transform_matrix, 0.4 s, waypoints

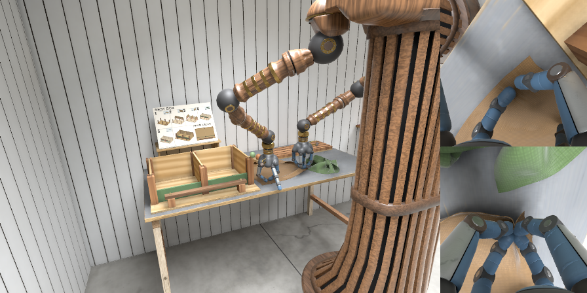R 519 14 38, 0 0 -100, -70 72 0, 2, tips 0 -12 173, 11 0 172, 1 9 172, -9 -2 171. L 472 289 16, 0 0 -100, 2 100 0, 5, tips 0 15 168, 138 0 164, 0 -9 164, -139 0 164. Base. Camera -762 952 683, 92 -27 -30, -30 -95 -7
right matrix: -0.718 -0.696 0.000 0.519 -0.696 0.718 -0.001 0.014 0.001 0.000 -1.000 0.038; gripper: 0.002; thumb: 0.000 -0.012 0.173; index: 0.011 0.000 0.172; middle: 0.001 0.009 0.172; ring: -0.009 -0.002 0.171
left matrix: -1.000 0.024 0.000 0.472 0.024 1.000 0.000 0.289 0.000 0.000 -1.000 0.016; gripper: 0.005; thumb: 0.000 0.015 0.168; index: 0.138 0.000 0.164; middle: 0.000 -0.009 0.164; ring: -0.139 0.000 0.164
base: 0.000 0.000 0.000

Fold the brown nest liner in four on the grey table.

right matrix: -0.719 -0.695 0.000 0.519 -0.695 0.719 -0.001 0.014 0.000 0.000 -1.000 0.038; gripper: 0.000; thumb: 0.000 0.006 0.160; index: -0.017 0.000 0.151; middle: 0.000 -0.018 0.150; ring: 0.017 0.000 0.151
left matrix: -1.000 0.024 0.001 0.471 0.024 1.000 0.001 0.286 -0.001 0.001 -1.000 0.014; gripper: 0.042; thumb: 0.000 0.032 0.179; index: 0.146 0.000 0.158; middle: 0.000 -0.030 0.178; ring: -0.146 0.000 0.158
